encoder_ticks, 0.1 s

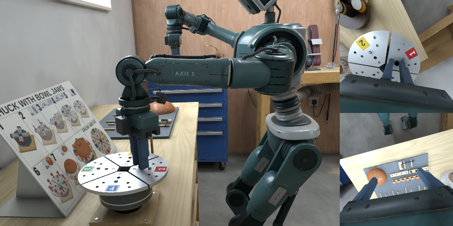R joints 116 33 -90 103 -65 98 -108, 402 -108 283, 0 0 -100, 0 100 0, 110. L joints 77 79 -71 73 86 -95 38, 421 585 126, 0 0 -100, -70 71 0, 18. Torso joints 406. Base. Camera 262 1182 403, 14 -96 -26, -99 -12 -6
3367,2429,1023,3224,1303,3169,819,110,2923,2948,1238,2877,3025,967,2475,18,406,0,0,2048

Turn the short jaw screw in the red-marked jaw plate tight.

3366,2429,1023,3225,1303,3169,819,110,2910,2947,1256,2877,3022,963,2810,18,406,0,0,2048
